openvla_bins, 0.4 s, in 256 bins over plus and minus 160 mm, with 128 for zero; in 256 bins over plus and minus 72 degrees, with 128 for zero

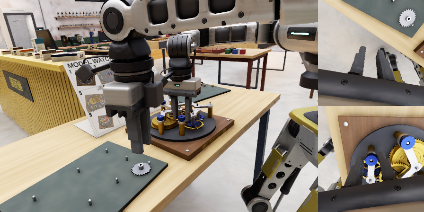R 71 31 652, 7 93 35, -87 -11 48, 30. L -32 67 383, 7 93 36, 39 -36 85, 22. Base. Camera 363, -7 -93 -36

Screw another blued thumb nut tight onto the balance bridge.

128 128 128 128 128 128 3 128 128 128 128 128 128 51 128 128 128
